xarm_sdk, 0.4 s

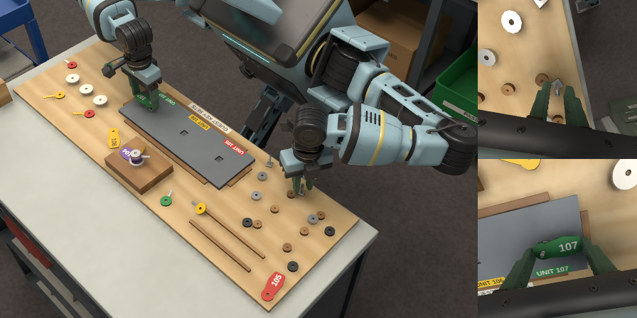R 407 -152 50, 0 0 -100, 0 -100 0, 71. L 338 344 44, 0 0 -100, -87 49 0, 22. Base. Camera 1026 804 1097, -46 -45 -76, -70 72 0
right.set_servo_cartesian([407.2, -152.0, 50.4, -179.8, 0.1, 0.3])
right.set_gripper_position(547)
left.set_servo_cartesian([338.3, 344.4, 43.9, 179.8, 0.0, -119.4])
left.set_gripper_position(167)
base.move(0.0, 0.0, 0.0)

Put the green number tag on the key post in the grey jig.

right.set_servo_cartesian([407.2, -152.1, 40.6, -179.8, 0.1, 0.2])
right.set_gripper_position(471)
left.set_servo_cartesian([338.3, 344.4, 41.1, 179.8, 0.0, -119.4])
